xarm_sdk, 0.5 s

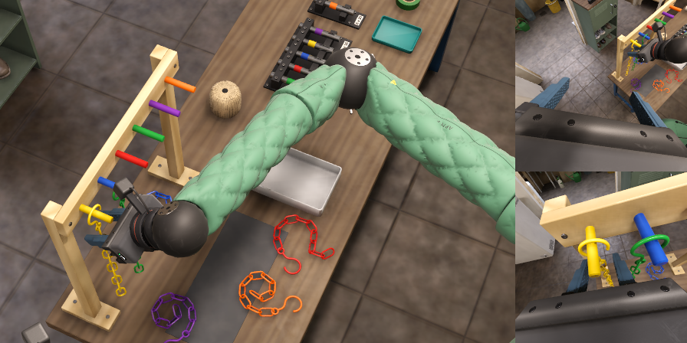R 889 -41 368, 79 -8 -61, -11 -99 -1, 41. L 795 268 621, 56 -47 -68, -81 -51 -31, 110. Camera 417 520 1665, 17 -50 -85, -95 -32 0
right.set_servo_cartesian([888.6, -40.8, 368.2, -179.3, -52.5, -6.6])
right.set_gripper_position(320)
left.set_servo_cartesian([795.2, 267.8, 621.3, -155.9, -41.7, -74.3])
left.set_gripper_position(850)

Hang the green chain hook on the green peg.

right.set_servo_cartesian([846.3, -39.7, 370.0, -179.4, -52.5, -6.5])
left.set_servo_cartesian([795.2, 267.8, 621.3, -155.8, -41.6, -74.3])
